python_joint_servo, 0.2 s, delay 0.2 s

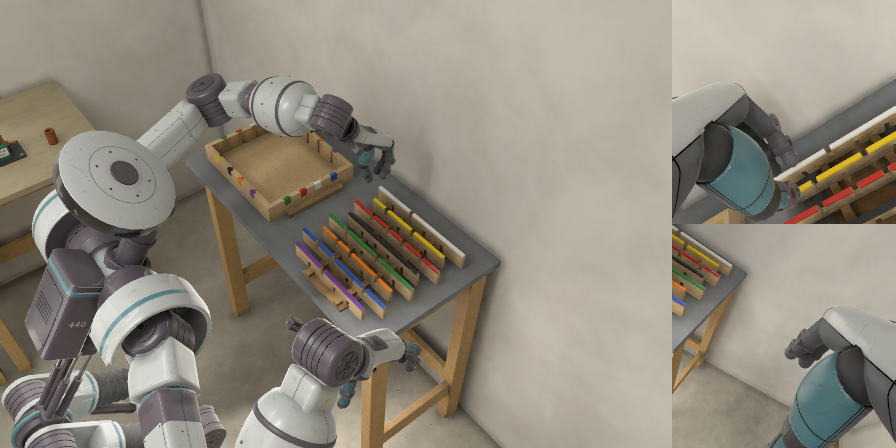R joints -33 68 118 122 102 -98 13, 377 -582 297, 0 0 -100, 100 0 0, 119, tips 21 -14 152, 30 130 154, 6 130 155. L joints 136 21 -76 98 65 -96 72, 782 -75 234, 0 0 -100, -100 0 0, 16, tips 22 -40 153, 34 -76 155, 9 -76 155. Torso joints 274. Base. Camera -40 -1067 1366, 40 57 -72, 81 -59 -2
right.servo_j([-0.572, 1.191, 2.064, 2.138, 1.783, -1.706, 0.227])
right.gripper.move(0.119)
right.move_thumb(0.021, -0.014, 0.152)
right.move_index(0.030, 0.130, 0.154)
right.move_middle(0.006, 0.130, 0.155)
left.servo_j([2.374, 0.373, -1.322, 1.703, 1.137, -1.682, 1.250])
left.gripper.move(0.016)
left.move_thumb(0.022, -0.040, 0.153)
left.move_index(0.034, -0.076, 0.155)
left.move_middle(0.009, -0.076, 0.155)
torso.move(0.274)
base.move(0.000, 0.000, 0.000)

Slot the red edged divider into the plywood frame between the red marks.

left.servo_j([2.316, 0.307, -1.367, 1.680, 1.067, -1.647, 1.300])
left.gripper.move(0.015)
left.move_index(0.033, -0.076, 0.155)
left.move_middle(0.010, -0.077, 0.154)
